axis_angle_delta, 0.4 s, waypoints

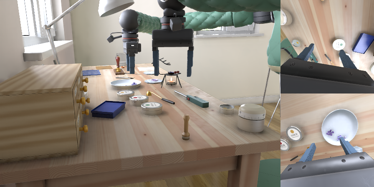R 811 -262 89, 2 2 -100, -17 -98 -2, 80. L 802 107 135, -1 0 -100, 80 -60 -1, 84. Camera 1128 711 253, -34 -91 -26, -94 35 -2

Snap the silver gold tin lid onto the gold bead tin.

right position: -0.5 -5.4 4.4; rotation: -0.39 0.92 0.03 1.4
left position: 0.0 0.0 0.0; rotation: -0.86 -0.42 -0.28 0.1
